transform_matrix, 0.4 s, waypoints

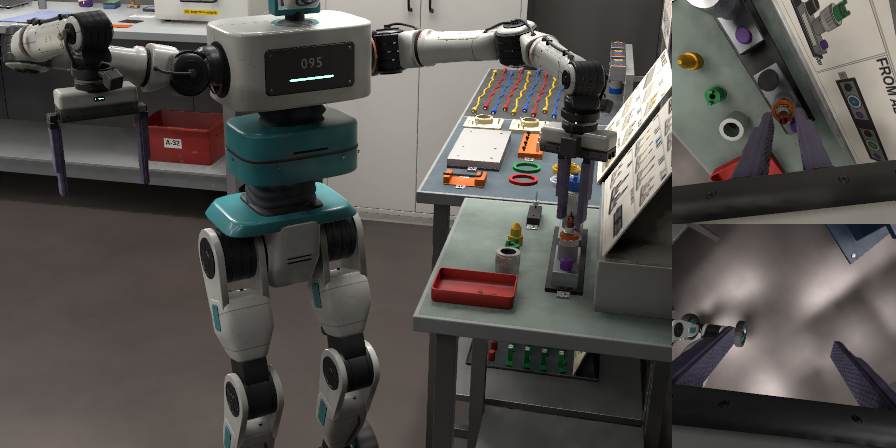R 342 -487 246, 0 0 -100, 0 -100 0, 128. L 608 322 133, 1 0 -100, 89 45 0, 28. Base. Camera 1883 -815 771, -83 42 -37, 45 89 -1
right matrix: 1.000 0.000 0.000 0.342 0.000 -1.000 0.000 -0.487 0.000 0.000 -1.000 0.246; gripper: 0.128
left matrix: -0.451 0.893 0.006 0.608 0.893 0.451 0.000 0.322 -0.003 0.005 -1.000 0.133; gripper: 0.028
base: 0.000 0.000 0.000

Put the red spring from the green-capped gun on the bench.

left matrix: -0.451 0.892 0.006 0.608 0.893 0.451 -0.001 0.322 -0.003 0.005 -1.000 0.131; gripper: 0.000
